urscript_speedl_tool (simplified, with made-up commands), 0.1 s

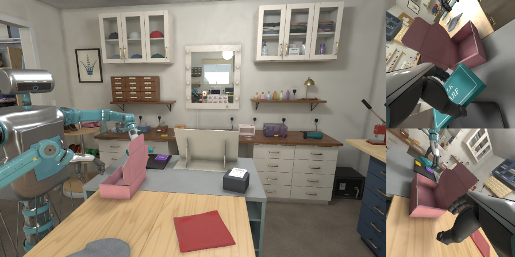R -450 417 893, 18 97 16, 71 -24 66, 60, tips 15 9 124, 21 84 125, 4 85 126. L -363 450 1343, 19 98 10, -44 -1 90, 79, tips 15 -1 125, 21 -95 126, 4 -95 125. Base. Camera 585, 0 22 97, 100 1 0

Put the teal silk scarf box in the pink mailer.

right: speedl(in_tool([0.000, 0.000, 0.000, 0.00, 0.00, 0.00]), a=5)
right: rq_move(95)
right: set_thumb([0.000, 0.000, 0.000])
right: set_index([0.000, 0.000, 0.000])
right: set_middle([0.000, 0.000, 0.000])
left: speedl(in_tool([0.105, -0.098, -0.030, -0.08, -0.01, -0.70]), a=5)
left: rq_move(86)
left: set_thumb([0.000, 0.000, 0.000])
left: set_index([0.000, 0.000, 0.000])
left: set_middle([0.000, 0.000, 0.000])
set_base([0.000, 0.000, 0.00])
